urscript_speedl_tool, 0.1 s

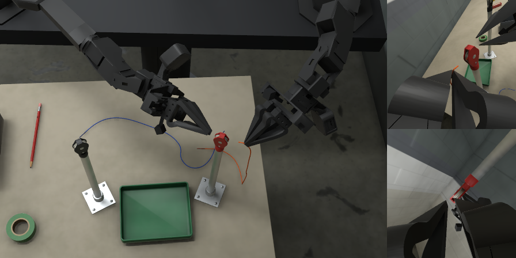R 60 875 440, 80 -11 -59, 43 80 42, 12. L 145 876 415, -65 49 -58, -26 58 77, 1. Camera 1178, 4 89 45, 100 -4 0

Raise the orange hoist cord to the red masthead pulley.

speedl(in_tool([0.000, 0.000, 0.000, 0.00, 0.00, 0.00]), a=5) # right
rq_move(209) # right
speedl(in_tool([0.003, -0.004, -0.002, 0.01, 0.03, 0.03]), a=5) # left
rq_move(253) # left
